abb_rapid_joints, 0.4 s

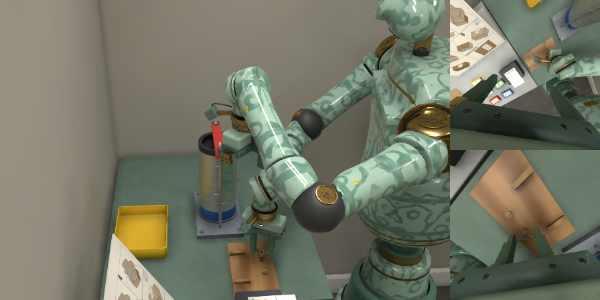R joints 56 -9 -83 65 81 -102 31, 392 103 44, 0 0 -100, 96 -27 0, 38. L joints 85 46 -58 110 157 -155 94, 435 233 376, 0 0 -100, -55 -83 0, 110. Torso joints 370. Base. Camera 362 1235 1043, 10 -85 -52, -99 -12 1
T_ROB_R: MoveAbsJ [55.9,-9.2,-83.4,64.7,80.7,-102.0,30.9], vmax, fine, tool0;
T_ROB_R: g_MoveTo 37.5;
T_ROB_L: MoveAbsJ [84.7,46.0,-58.1,110.1,156.8,-154.5,94.4], vmax, fine, tool0;
T_ROB_L: g_MoveTo 110.0;
Set_torso [370.4];
Set_base [0.0,0.0,0.0];

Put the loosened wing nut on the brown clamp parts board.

T_ROB_R: MoveAbsJ [54.7,-9.7,-84.1,62.5,78.1,-99.2,29.0], vmax, fine, tool0;
T_ROB_R: g_MoveTo 50.5;
Set_base [-0.1,-0.2,0.0];
